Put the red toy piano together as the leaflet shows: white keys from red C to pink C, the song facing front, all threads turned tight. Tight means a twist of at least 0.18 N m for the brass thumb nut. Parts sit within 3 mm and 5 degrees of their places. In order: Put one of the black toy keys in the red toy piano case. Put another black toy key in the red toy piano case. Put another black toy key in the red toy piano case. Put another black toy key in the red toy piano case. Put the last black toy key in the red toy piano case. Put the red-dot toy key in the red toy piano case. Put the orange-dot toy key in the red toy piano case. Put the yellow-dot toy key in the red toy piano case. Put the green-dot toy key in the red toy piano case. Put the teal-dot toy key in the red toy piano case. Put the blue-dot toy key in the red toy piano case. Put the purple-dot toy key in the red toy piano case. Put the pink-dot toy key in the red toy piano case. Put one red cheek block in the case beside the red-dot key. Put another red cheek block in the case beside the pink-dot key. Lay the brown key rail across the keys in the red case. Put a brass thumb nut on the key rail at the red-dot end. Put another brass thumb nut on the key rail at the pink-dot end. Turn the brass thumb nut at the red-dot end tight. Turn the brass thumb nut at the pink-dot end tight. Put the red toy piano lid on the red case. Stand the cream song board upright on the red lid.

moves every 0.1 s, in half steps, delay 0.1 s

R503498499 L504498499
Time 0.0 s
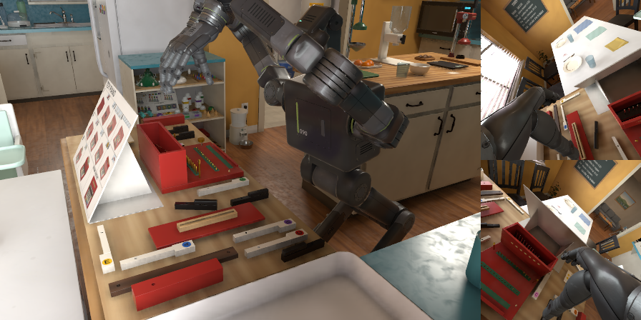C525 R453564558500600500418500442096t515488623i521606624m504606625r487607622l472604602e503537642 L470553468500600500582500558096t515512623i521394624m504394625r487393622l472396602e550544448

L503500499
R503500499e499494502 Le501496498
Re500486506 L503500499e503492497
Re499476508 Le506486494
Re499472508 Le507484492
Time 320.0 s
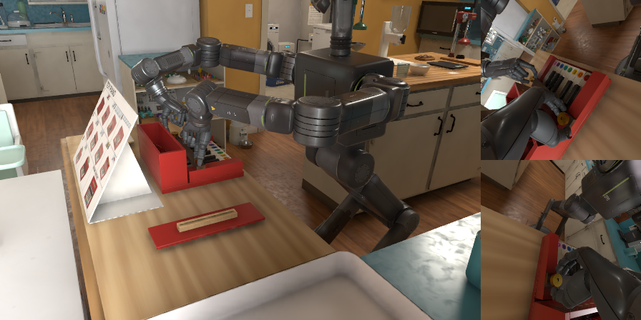C525 R444615553493599485599509513032t514523624i524569625m506570625r490540561l479539556e469557614 L471615500488599487523490403031t515477624i524431625m506430626r490460561l478460555e543564439

R502498500502478500500r500500502l500500502 L502498502502476502500r500500502
R502498500 L502498500r500500502l500500502
Rr500500501 L502498500500500500500r500500502
Lr500500502
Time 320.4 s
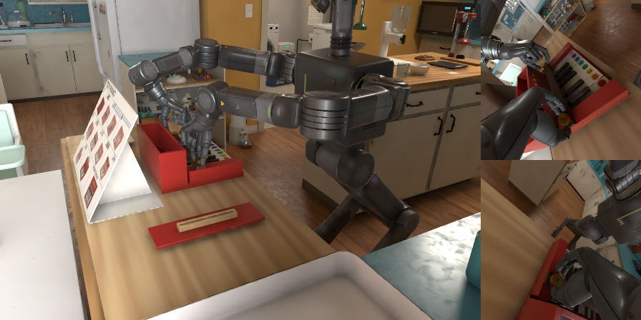C525 R444615553498599484592508537031t515524624i524569625m507570625r490540565l478539559e468558609 L471615501491599486547492412032t515477624i524430625m507430626r490460564l478460557e546561438

Rt500504500i500496500m500496500 Lt500495500i500505500m500506500l501501501
R502498500 L504498500500502500500l501501501
R502498500500516502500i500496500m500496500e502494506 L504498498500516500500t500495500i500506500m500506500e494500504
R504498500500540502500t500498500i500496500m500496500 L504498498500540500500t500495500i500504500m500501499
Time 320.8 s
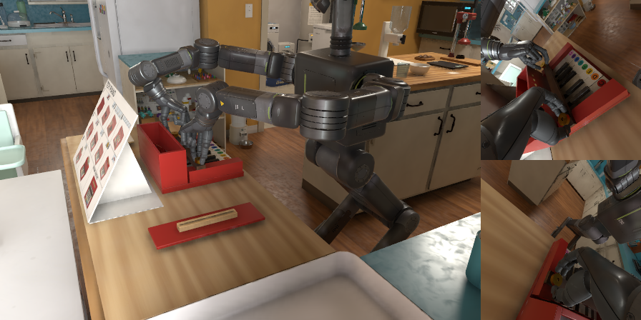C525 R444615553497599484593508536025t514526624i524566625m507566625r490540566l478539559e468558609 L471615501491599486546491411023t515473624i524435626m507434626r490460566l479461559e545561438

R506496500500564502500t501503500i500499500m499499500 L504498496500564500500t500494498i499504499m499505498
R506498498498582500500t502518495i499492497m499493497r500500498l501500499e510502554 L506500496500582498500t502480493i498511496m499512495r500500498l500499498
R504498498498592500500t504535487i497485494m499486493r500500497l501500497 L504498496500592500500t502476490i498512495m499514494r500500497l501500497
R506496498498596500500t507543479i497480492m499482491r500500497 L504498496500596500500t501478492l501500497
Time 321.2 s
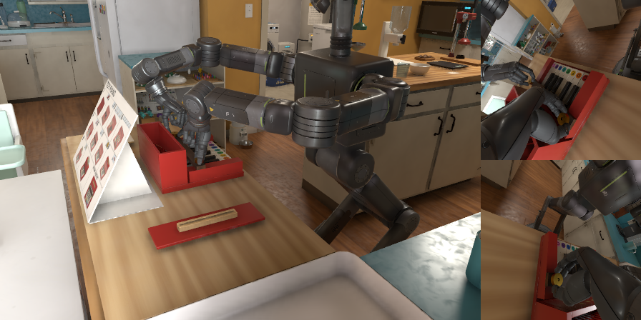C525 R444616553489599487599509490019t513528624i524562624m506562624r490540565l479539559e469558616 L471615500486599491501491400018t516469624i524437625m506436625r490460565l479461558e542566441

R508496498498596500500i497480492r500500497l501500497e525496571 L504498496500598500500i498512496m500513495r500500497l501500498e449508562
R508496498498596500500t509541479i497478491m500483492r500500497e529490567 L504496496498596500500t500477491i498513496m500514494r500500497l500500498
R508496498500590500500t509539481i496480492m501485493r500500497l500501498 L504496496498590502500t500475491r500500497l500500498
R508496498500580500500t509534485i496483494m500487494r500500497l500500498 L506496496500580500500t500477491i498512496m500513495r500500497l500500498
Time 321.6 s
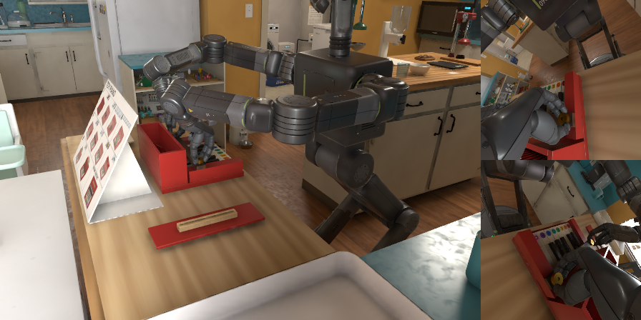C525 R443616553484599496571509430015t510531623i526561624m506561624r490540561l479539555e474557630 L471615500484599502439491421017t516469624i524437625m506437625r491460561l479461555e532568452

R508498498500556500500t511527490i495488496m499489495l500500498 L506496496500558500500
R506502500500528500500t509513496i497493498m499493497r500501497l500501498 Lt500477492i498510497m500512495r500499497l500499498
R506502500500508500500t508507499i498496499m500496499l500501498 L504496500498508500500
Rt508503500i499497499m500498499
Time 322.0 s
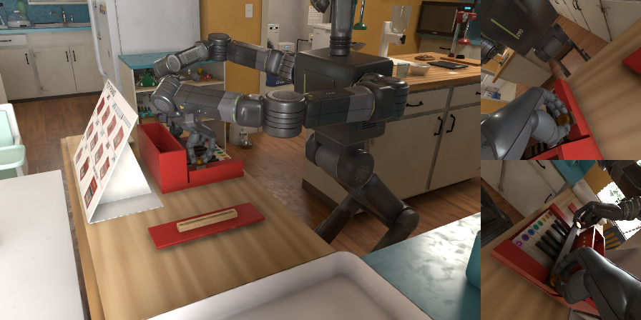C525 R444615553483599501545509411008t508537621i524561625m506560624r490540558l479540552e478556637 L471615500485599507416492446018t516470624i524439625m506437625r491460558l479460553e527568461

Rt507500501i500499500m499500500r499501499l500501499 Lt500478492i498508497m500510495r499499499l500499499
Rt505499501m500501500 Lt500484495i499506498m500507497
Rt501500500i500499500m500501500r500501500 Lt500495499i500502499m500503499r500499500
R504504504502492500500t499500500i500500499r501499501l500499501 L504498500500492502500t500501500i500499500m500499500r501501500l500501501
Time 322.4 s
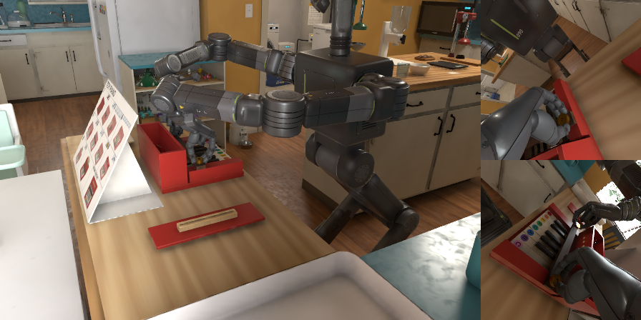C525 R444615552483599501544509411010t509536622i524561625m506561624r490541557l478541551e478556637 L471615500486599507416492446018t515471624i524438625m506437625r490459557l478459552e527568462

R504504504502464500500t500499500i500501500m500501500 L504498500500464502500t500501500m500499500
R502504504502432500500t500498500i500502500m500502500e478506459 L504498500500432502500t500501500i500498500m500498500e530502445
R502504504502402500500t501497500i500503500m500502500 L502498502500402500500t500501500i500497500m500498500
R500504502502382500500t501492501i500506500m500505500r500500501l501500501e464506416 L502498502500386500500t500504500i500494500m500495500r500500502l501500501e554494421
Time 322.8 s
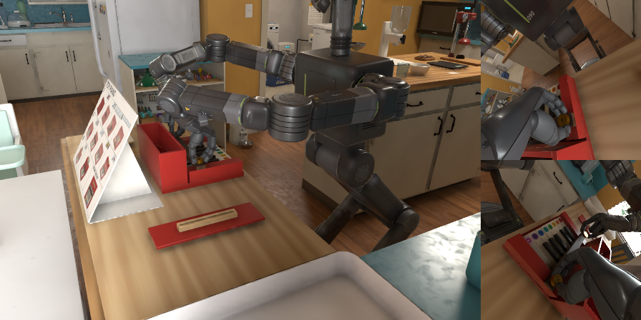C525 R444615553483598497569510428013t508535621i524563625m506563624r491540558l478540552e476556634 L471615500483599501437490423023t515473624i524436625m506435626r491460557l478460552e530568456

R498504500502376498500t504488502m500507500r499500503l501498502 L502498502502380502500t500503500m500495500r499500504l500500502
R498504500502378498500t506486503i500504501m500505501r499499504l501499505e472500405 L500498502502380502500m500497500r499501504l500501505
R498504502502388498500t506486503r499501505 L500496504502390502500r499499504
R500498500500404498500t504494502i500501500r500501504l500500503 L500496504502408502500r500500504l501501504e533454472
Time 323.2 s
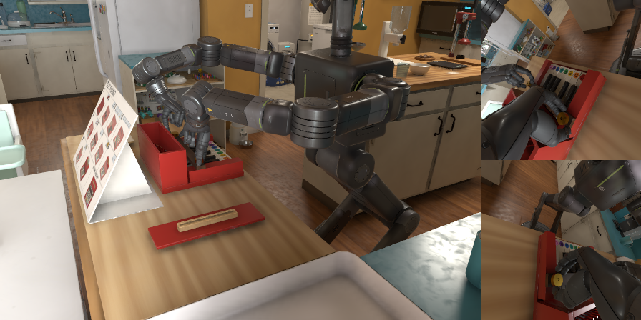C525 R444616553491599486600509502031t513523624i524569625m506570625r490540561l479539556e470557618 L471616500488599489514490401031t515476624i524431625m506430626r490460561l478461556e541566442

R502496500500440500500t501501500r500501503l500500502 L502496504502442502500r500499503
R504496500502474500500t499504500r500500502l500500502 L504496502r500500502
Lr500500502l500500501
R502498500r500499501
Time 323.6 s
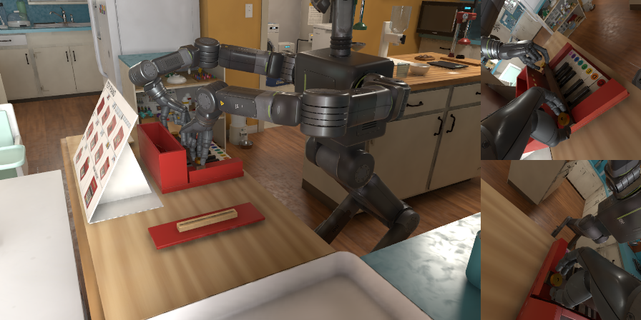C525 R444615553497599484593509537032t515522624i524569625m506570625r490541565l479539559e468557609 L471615501492599486547491412031t515476624i524431625m506430626r490460565l479461559e545560438

Rt500501500 L502498500500500500500
Rr500500501
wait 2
R502498500t500503500i500498500m500498500 Lt500498500i500501501m500503500
R502498500498506500500t500505500i500496500m500495500 L502500498500504500500t500495500i500503501m500505500
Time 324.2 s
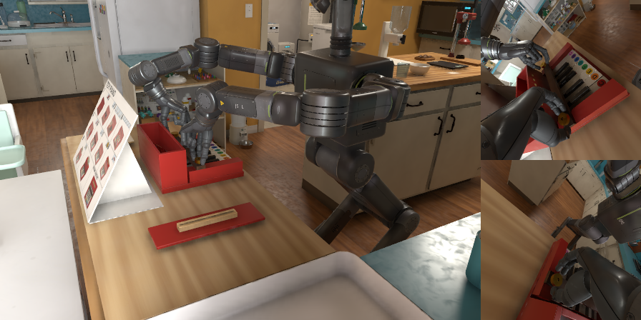C525 R444615553497599485593508537031t515523625i524569625m506570625r490540566l479539559e468557609 L471615501492599486547491412031t515476624i524431625m506430626r490460566l479461560e545560438

R502500498500526498500t500505500i500496500m500495500 L502500498500526500500i500504500m501505500
R502500498502550494500t500505500i500496500m500495500e503504518 L504498498500552500500t500496500i500506500m501505500
R502500500502574490500t500505499i500499500m500499500 L504498498500576500500t499500500i500502500m500501500
R504498500499588488500t502518494i499493498m500493497r500500498l500500499 L506498496500588500500t501489497i499506498m500506497r500500499l500500499
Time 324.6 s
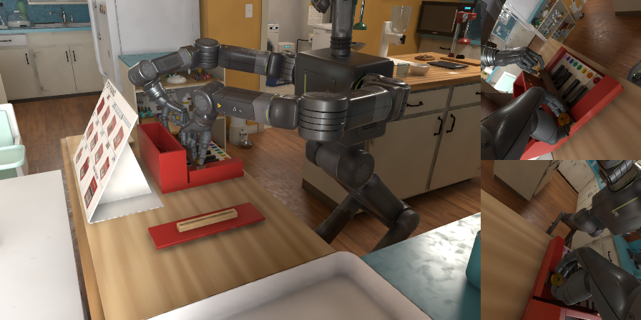C525 R444616553496599485598507521023t515527625i524565625m506564625r490540566l479539559e468558611 L471615501489599487531491405022t515472624i524435626m507435626r490460566l479461560e544563439

R506498500498594492500t504531487i498486495m499488493r500500497l501500497e517506571 L506498496500596500500t502478492i498512495m499511494r500500497l501500497e456524546
R508496500498594496500t506535485i497484494m499485493r500500497 L504498496500598500500t503470488i498515495m499515493
R510496498498596500500t506535484i497483494m499484493r500500497l501501497 L504496496500596500500t502476491i498512496m499513495r500500497l501499497
R510496498498594500500t506536484i497482494r500500497e534494579 L506496496500594500500t502473489i498514495m500514494r500500497l501500497e449498572
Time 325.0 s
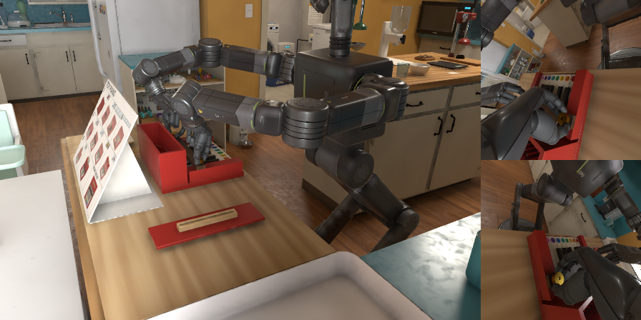C525 R443616553493599488591501459017t514531624i524563625m506562624r490540564l479539557e471559624 L471616500484599496468491406017t516469624i524437625m506436625r490460563l479461557e536568447

R510494496498584500500t506534484i498483494m500485493r500500497l500500498e531490563 L506496496498584502500t502470487i497515494m500515493r500500497l500500498
R508496496498570500500t506531487i498486495m500487494r500500497l500500498e528490551 L504496496498572502500t503467485i497517494m500517493r500500497l500500498
R508496496498542500500t506526490i498489496m500490496l500500498 L506496498498544500500t503468486m500516493r500500497l500500498
Rt505521493i498492497m500492497r500501497l500501498 Lt502470487i498515495m500515493l500499498
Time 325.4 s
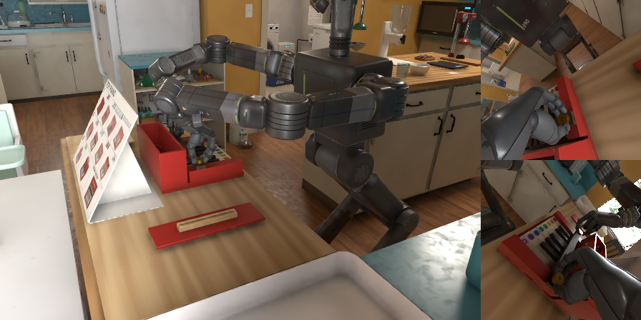C525 R443616553488599494552501415016t513531624i525562625m505562624r490540560l479540554e478558638 L471616500484599506421491439017t516469624i523437625m506437625r490460560l479461554e528568459

R508496496500502502500t505518495i498493498m501494498l500501498 Lt501473489i499512496m500512494r500499498l500499498
Rt505515496i498495498m501495498 Lt501477492i499509497m499510496
Rt504514496m500496498r500501499l500501499 Lt500481494i499507498m500508497l500499499
Rt502507498i500498499m500498499 Lt500490497i499504499m500504498
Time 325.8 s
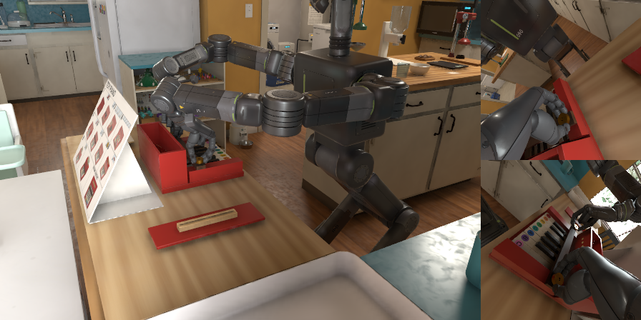C525 R443616553487599494546501411018t513529624i524562625m506562625r490541557l478541552e479557639 L471616500485599507416492446017t515470624i524438625m506437625r491459557l479460552e527567461

Rt500501500i501500500m499500500r500500501l500500501 Lt501500500i499500500m501500500r500501501l500500501
R506496498502480500500t500499500i501501500m500501500r500499501l500499501 L504496498500480502500t501500500i500499500m500499500
R506496500502448500500i500502500m500502500 L504498498500448502500t500501500i500498500m500499500
R504498500502416502500t501499499i500503500m500502500 L504498498500416500500i500498500m500498500e539504436
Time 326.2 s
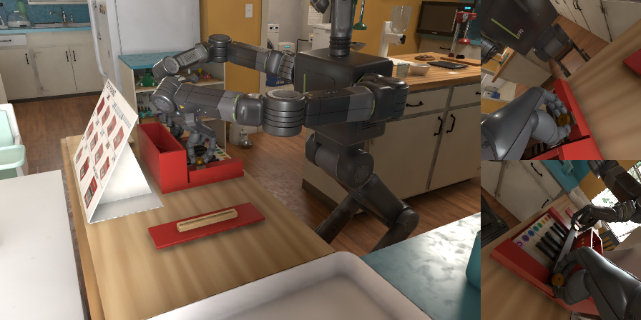C525 R444616553487599494549501413021t513527625i524563625m506563625r491541558l478541552e478557638 L471615500485599506419491443021t515473625i524437625m507436625r491460558l478460552e528567460

R500498500500392500500t500499499i500503500m500503500 L504500500500392500500t500501500i500497500m500498500
R498498498500380502500t500496499i500505500m500505500r500500502l501499502e459502396 L502498502500380502500t500504499i500495500m500495499r500500502l501501502e558490421
R500498498502378504500t501497500r500500504l501498503 L500498504500378502500t500504500m500495499l500501504
R502494500502384510500t501498501i500503501r500499504l501499505e478488409 L500496504502384502500r499499504l500501503
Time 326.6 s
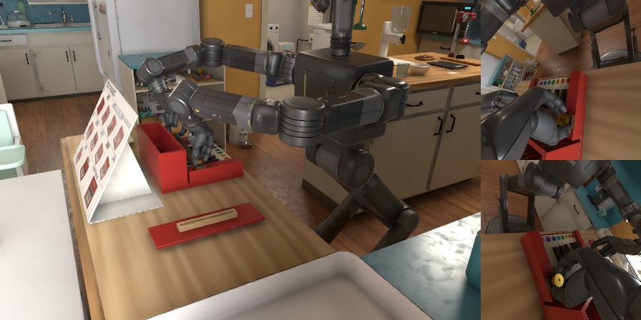C525 R444616553493599487593502463027t513524624i524567625m506567625r491540558l478540553e471559623 L471616500484599494473490404026t515474624i524434625m506432625r491460559l479460553e537568446

R502494502501398512500t501500501r500498503 L502496504502398502500m500499500r500500504
R502494502500422510500t501501500r500500502l500500503 L502496504502422502500i500499500m500501500r500500502l500500502e525458481
R502498502500460506500i499500500r500500502 L502496504502458502500r500500502
Rl500500502 Lt500499500r500500502
